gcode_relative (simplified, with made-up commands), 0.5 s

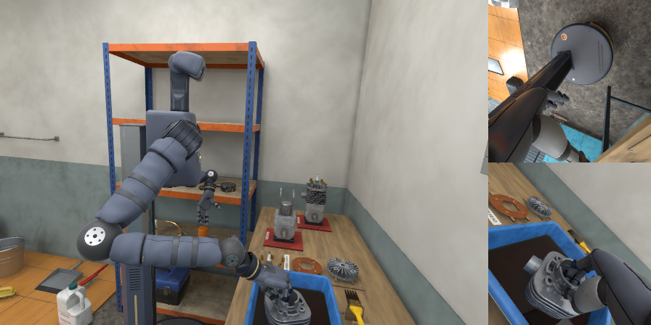R 349 -402 95, 22 1 -98, 98 1 22, 0, tips 15 40 122, 25 55 125, 6 55 125, -10 40 59, -21 40 54. L 199 150 119, 26 -88 -40, 57 -20 80, 96, tips 15 12 123, 21 -106 124, 4 -106 125, -13 -107 122, -28 -104 102. Base. Camera 116 -969 602, 20 96 -18, 98 -19 5

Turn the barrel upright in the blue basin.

T1 G91 G1 X12.4 Y-1.0 Z21.5 A0.0 B13.4 C1.3 S0.0
T1 M100 (ring) -0.8 1.7 -2.1
T1 M100 (little) -0.4 1.5 -2.0
